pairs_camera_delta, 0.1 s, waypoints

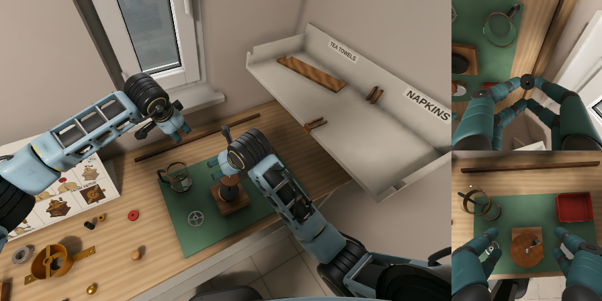R 7 45 646, -18 21 96, 91 -33 25, 82, tips 19 -49 131, 19 49 131, -19 49 131, -19 -49 131. L -145 -67 651, 7 21 98, -65 -73 20, 15, tips 19 16 132, 19 -15 131, -19 -6 128, -19 6 128. Base. Camera 760, 0 -60 -80

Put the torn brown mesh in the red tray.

R: position x=-1 y=+16 z=+21 rotation rx=+0.0 ry=-0.6 rz=-0.6 thumb thumb_x=+0 thumb_y=+0 thumb_z=+0 index index_x=+0 index_y=+0 index_z=+0 middle middle_x=+0 middle_y=+0 middle_z=+0 ring ring_x=+0 ring_y=+0 ring_z=+1 | L: position x=+0 y=+0 z=+0 rotation rx=+0.2 ry=-0.3 rz=-0.6 grip=-14 thumb thumb_x=+0 thumb_y=-11 thumb_z=-4 index index_x=-1 index_y=+19 index_z=-8 middle middle_x=+0 middle_y=+8 middle_z=-4 ring ring_x=+0 ring_y=-8 ring_z=-4 | base forward=+0 left=+1 turn_left=+0.0
